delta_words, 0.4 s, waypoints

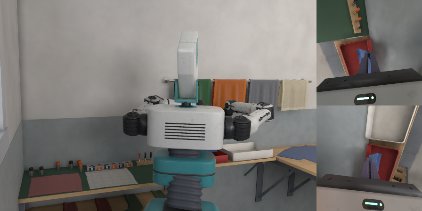R 403 428 1935, -20 82 54, 29 57 -77, 2. L 199 428 1858, -21 82 54, -29 -58 76, 9. Base. Camera 609, 0 13 99, 100 -2 0

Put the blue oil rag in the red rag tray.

R left 24 down 35 away 76 tipaway 7 tipleft 2 close 2 L left 24 down 36 away 76 tipaway 6 tipleft 2 close 2 B500500500
